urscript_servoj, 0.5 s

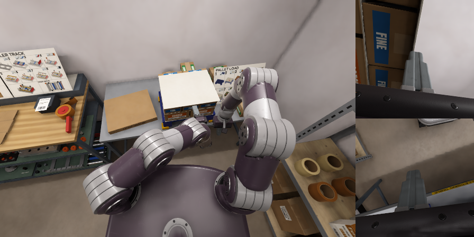R joints 8 35 40 87 -3 28 -6, 391 -242 233, -17 0 -99, 0 100 0, 0. L joints -53 75 29 58 64 -82 -107, 530 -105 287, 98 18 1, 0 -1 100, 0. Torso joints 839. Base. Head 0 58. Camera 12 -2 1001, 53 0 -85, 0 -100 0
servoj([0.1431, 0.6094, 0.6979, 1.5178, -0.0445, 0.4829, -0.0990]) # right
rq_move(255) # right
servoj([-0.9277, 1.3009, 0.5137, 1.0123, 1.1237, -1.4396, -1.8627]) # left
rq_move(255) # left
set_torso([0.839])
set_base([0.000, 0.000, 0.0000])
set_head([-0.0007, 1.0134])

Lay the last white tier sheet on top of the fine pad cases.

servoj([-0.8603, 1.3367, 0.4720, 0.9631, 1.0661, -1.3943, -1.9018]) # left
set_base([0.000, 0.000, -0.0001])
set_head([-0.0030, 1.0126])
